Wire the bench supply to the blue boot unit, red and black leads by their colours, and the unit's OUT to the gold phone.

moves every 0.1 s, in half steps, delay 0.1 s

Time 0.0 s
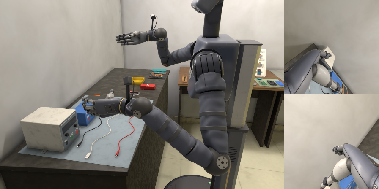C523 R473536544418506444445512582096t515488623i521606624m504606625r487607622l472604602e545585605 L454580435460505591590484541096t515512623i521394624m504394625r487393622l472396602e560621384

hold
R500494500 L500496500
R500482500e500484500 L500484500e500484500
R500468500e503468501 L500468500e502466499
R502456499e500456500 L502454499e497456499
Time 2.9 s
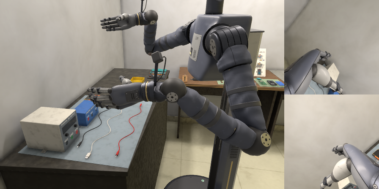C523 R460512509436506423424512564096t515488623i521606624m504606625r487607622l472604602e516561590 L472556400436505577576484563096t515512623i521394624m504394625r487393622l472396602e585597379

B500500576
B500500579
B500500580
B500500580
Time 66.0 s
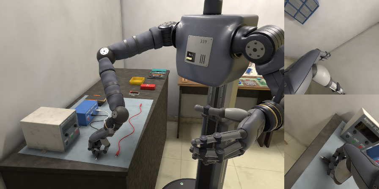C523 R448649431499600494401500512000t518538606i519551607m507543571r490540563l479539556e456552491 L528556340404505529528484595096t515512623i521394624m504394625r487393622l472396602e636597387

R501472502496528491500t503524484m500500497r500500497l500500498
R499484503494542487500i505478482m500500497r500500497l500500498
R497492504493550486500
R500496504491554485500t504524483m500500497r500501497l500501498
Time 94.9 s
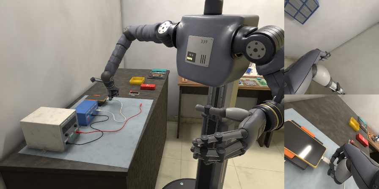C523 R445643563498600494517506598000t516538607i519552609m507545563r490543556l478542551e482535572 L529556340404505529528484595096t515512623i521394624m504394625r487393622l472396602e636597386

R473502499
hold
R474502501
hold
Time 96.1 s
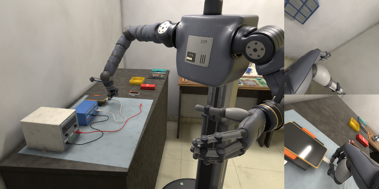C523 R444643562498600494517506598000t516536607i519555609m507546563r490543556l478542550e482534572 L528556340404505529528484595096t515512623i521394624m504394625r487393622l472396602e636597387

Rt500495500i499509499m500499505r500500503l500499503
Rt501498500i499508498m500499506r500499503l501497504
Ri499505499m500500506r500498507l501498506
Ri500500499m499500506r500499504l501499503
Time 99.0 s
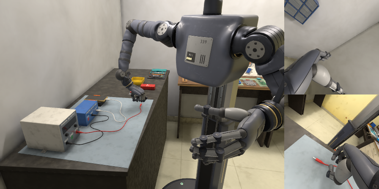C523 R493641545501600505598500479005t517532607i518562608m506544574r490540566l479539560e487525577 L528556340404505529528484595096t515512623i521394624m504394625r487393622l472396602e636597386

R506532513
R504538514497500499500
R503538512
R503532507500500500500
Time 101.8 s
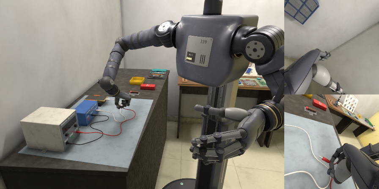C523 R465637511497600503568500573000t518539606i519551608m507545563r490542557l478541551e468551554 L528556340404505529528484595096t515512623i521394624m504394625r487393622l472396602e636597387

R443526425501440502500t503521486i504481485
R447526430501444502500e472532421
R454524440500450500500t504521485i505480484e477520431
R465520454498464501500
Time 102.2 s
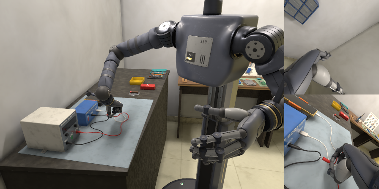C523 R453642495496600502532500595000t517539606i519551608m507545564r490542557l478541552e462558537 L528556340404505529528484595096t515512623i521394624m504394625r487393622l472396602e636597386

R477514471499476503500t504522484i505479483
R490506487t504521485i505480484
R498500496500496500500t503518489i504483488m500500499r500501499l500501499
Rt502513492i503487491m500501498r500501498
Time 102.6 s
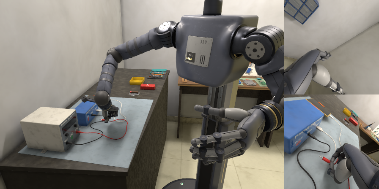C523 R450644491495600501521500598000t517539606i519551608m507545564r490543557l478542551e461560533 L528556340404505529528484595096t515512623i521394624m504394625r487393622l472396602e636597386

Rt502512493i503488492
R498500501500502500500m500500499
R482500504497504495500
R464502508496508491500
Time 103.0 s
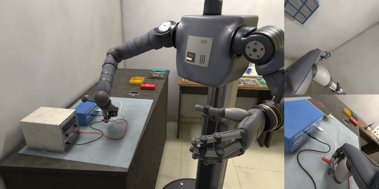C523 R449644492497600500522500598000t517539607i519551608m507545562r490543555l478542550e461560533 L528556340404505529528484595096t515512623i521394624m504394625r487393622l472396602e636597386

R452502511496510486500
R450500512498508486500
R458500509498506490500
R468500506497504495500
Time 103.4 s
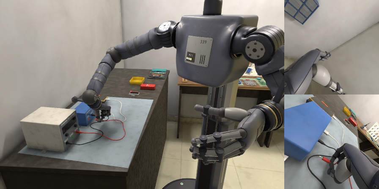C523 R439644494506600498528500596000t517539607i519551608m507545562r490543555l478542550e460559532 L528556340404505529528484595096t515512623i521394624m504394625r487393622l472396602e636597386

R476500505
R478498506
R478500506
R476500505
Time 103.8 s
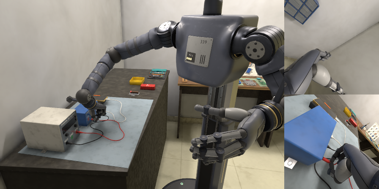C523 R434644495507600497529501596000t517539607i519551609m507545562r490543555l478542550e460558530 L528556340404505529528484595096t515512623i521394624m504394625r487393622l472396602e636597386

R478500504
R477500507
R472500506t503515491i504485489m500500501
R472500506t503517489i504483487
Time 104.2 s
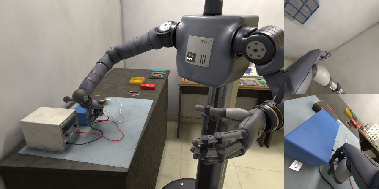C523 R431644496508600497529501596000t515539607i519552609m507545562r490543555l478542550e459559529 L529556340404505529528484595096t515512623i521394624m504394625r487393622l472396602e636597386

R475498507t505520487i505481485
R478500506t506521485i505479482
Rt508523483i506477480
Rt508524482i506477479
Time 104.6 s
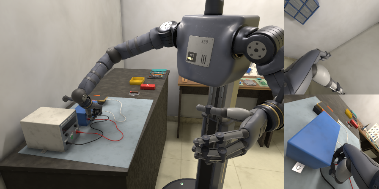C523 R429644496507600497529501596000t514540606i519552609m507545563r490543555l478542550e459559528 L529556340404505529528484595096t515512623i521394624m504394625r487393622l472396602e636597386

R486500502
R487500501
R495500503
R504500503r500500501
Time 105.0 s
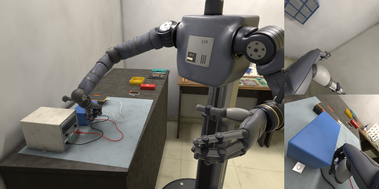C523 R429644496507600497529501596000t514540606i519552609m507545563r490543555l478542550e459558529 L529556340404505529528484595096t515512623i521394624m504394625r487393622l472396602e636597386

Rt506517487i504483485m500500502r500499502l500499501
Rt504504496i501498495m500499503r500499503l501498505
Rt503494500i499508499m500499509r500498508l501496506
R501500502t503492501i499510500m500499506r500498505l501498507
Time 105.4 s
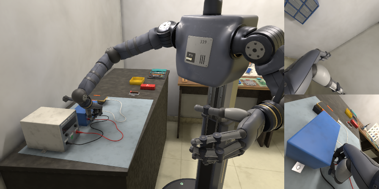C523 R430644496507600497529501596000t516538606i519554607m507544567r490542559l478540554e459558529 L528556340404505529528484595096t515512623i521394624m504394625r487393622l472396602e636597386

Rt502492501i498510500r500499503
Rt500496500i499505500m500500502r500500502
Ri500501500r500500502l500500502
R502496499t500501500m500500502r500500502
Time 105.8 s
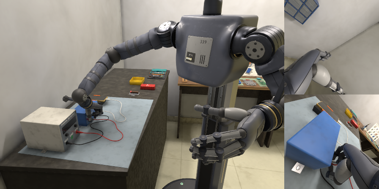C523 R430644497507600497529501596007t518531606i518563608m507544572r490541564l479539559e459558529 L528556340404505529528484595096t515512623i521394624m504394625r487393622l472396602e636597386

R508480498i500499500m499500502r500500502
R514460498500502504500m499500502
R531444494499502516500m500500502
R547434491497500526500t500498500i500501500
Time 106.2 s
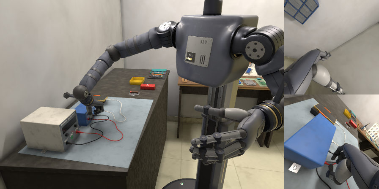C523 R433636496501600497529503596006t518532606i518562608m506544574r490541565l478539560e460555535 L528556340404505529528484595096t515512623i521394624m504394625r487393622l472396602e636597386

R553436491494500534500
R555444490494500538500t500495500i500504500
R553456491496500539500
R549464490496500539500t499496500i499504500
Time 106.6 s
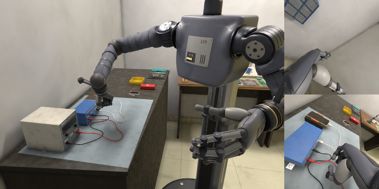C523 R443625494477597493527513595010t518529606i518565608m506544574r490541566l478539560e462550543 L528556340404505529528484595096t515512623i521394624m504394625r487393622l472396602e636597386

R544468490495500536500t499497500i499504500
R539474493497500530500t499496500i499504500
R529482495498502523500
R518488496498502514500
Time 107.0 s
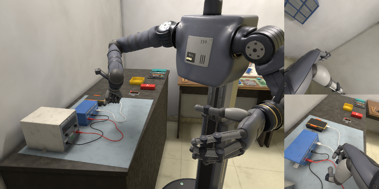C523 R451617492451587490522523595018t517524606i517570608m506544574r490541566l478539560e463551545 L528556340404505529528484595096t515512623i521394624m504394625r487393622l472396602e636597386

R508494498
R502498499501500502500
R500500500
hold
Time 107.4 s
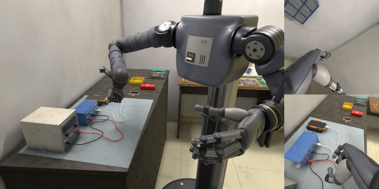C523 R452616491448585490522524595018t517523606i517570608m506544574r490541566l478539560e463551544 L528556340404505529528484595096t515512623i521394624m504394625r487393622l472396602e636597386

hold
hold
hold
hold
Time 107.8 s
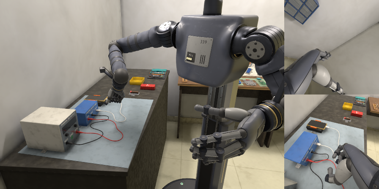C523 R452617492449585491522524595018t517523606i517570608m506544574r490541566l478539560e463551544 L528556340404505529528484595096t515512623i521394624m504394625r487393622l472396602e636597386

hold
hold
hold
hold
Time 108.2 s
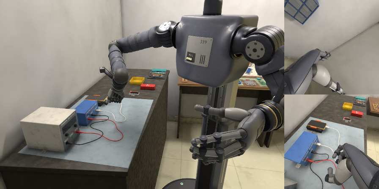C523 R452617492449585491522524595018t517523606i517570608m506544574r490541566l478539560e463551544 L528556340404505529528484595096t515512623i521394624m504394625r487393622l472396602e636597386

done
